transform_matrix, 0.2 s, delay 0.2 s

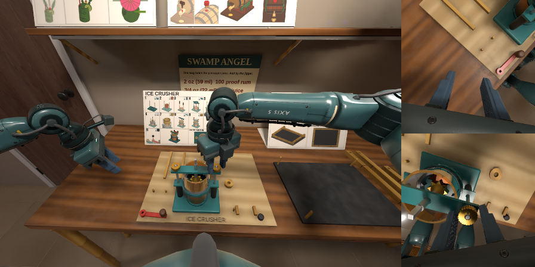R 406 -41 201, 0 0 -100, 49 -87 0, 35. L 422 288 184, 17 -30 -94, -87 -49 0, 41. Base. Camera 116 2 549, 80 2 -61, 2 -100 0
right matrix: 0.870 0.492 -0.002 0.406 0.492 -0.870 0.001 -0.041 -0.001 -0.001 -1.000 0.201; gripper: 0.035
left matrix: 0.461 -0.871 0.168 0.422 -0.819 -0.491 -0.298 0.288 0.342 0.000 -0.940 0.184; gripper: 0.041
base: 0.000 0.000 0.000

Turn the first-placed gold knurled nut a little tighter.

right matrix: 0.820 0.572 -0.002 0.406 0.572 -0.820 0.000 -0.041 -0.001 -0.001 -1.000 0.201; gripper: 0.040
